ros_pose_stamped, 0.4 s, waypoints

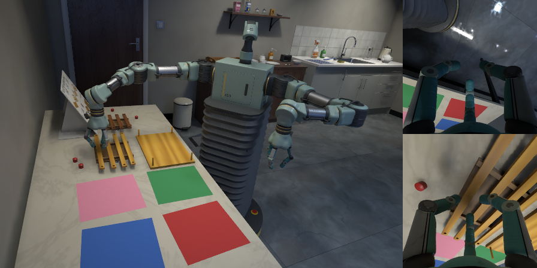R 582 -486 59, 0 0 -100, -76 65 0, 42, tips 0 -29 147, 25 14 146, -25 15 146. L 380 296 117, 0 0 -100, -26 97 0, 42, tips 0 29 147, 25 -15 147, -25 -14 147. Base. Camera 1427 392 693, -83 -35 -43, -43 90 9
right_pose: {position: {x: 0.5818, y: -0.4860, z: 0.0586}, orientation: {x: -0.416, y: 0.909, z: 0.000, w: 0.000}}
right_gripper: {position: 0.0417}
right_thumb: {thumb_x: 0.0000, thumb_y: -0.0287, thumb_z: 0.1468}
right_index: {index_x: 0.0251, index_y: 0.0145, index_z: 0.1464}
right_middle: {middle_x: -0.0249, middle_y: 0.0147, middle_z: 0.1465}
left_pose: {position: {x: 0.3799, y: 0.2963, z: 0.1175}, orientation: {x: 0.130, y: -0.992, z: 0.002, w: 0.001}}
left_gripper: {position: 0.0418}
left_thumb: {thumb_x: 0.0000, thumb_y: 0.0292, thumb_z: 0.1465}
left_index: {index_x: 0.0248, index_y: -0.0146, index_z: 0.1466}
left_middle: {middle_x: -0.0248, middle_y: -0.0145, middle_z: 0.1466}
base: {forward: 0.0000, left: 0.0000, turn_left: 0.000}

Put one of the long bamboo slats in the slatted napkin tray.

right_pose: {position: {x: 0.5823, y: -0.4866, z: 0.0296}, orientation: {x: -0.416, y: 0.909, z: 0.000, w: 0.000}}
right_gripper: {position: 0.0324}
right_thumb: {thumb_x: 0.0000, thumb_y: -0.0227, thumb_z: 0.1468}
right_index: {index_x: 0.0212, index_y: 0.0125, index_z: 0.1464}
right_middle: {middle_x: -0.0209, middle_y: 0.0117, middle_z: 0.1465}
left_pose: {position: {x: 0.3797, y: 0.2961, z: 0.1175}, orientation: {x: 0.130, y: -0.992, z: 0.001, w: 0.000}}
left_gripper: {position: 0.0419}
left_thumb: {thumb_x: 0.0000, thumb_y: 0.0295, thumb_z: 0.1468}
left_index: {index_x: 0.0243, index_y: -0.0146, index_z: 0.1465}
left_middle: {middle_x: -0.0248, middle_y: -0.0142, middle_z: 0.1465}
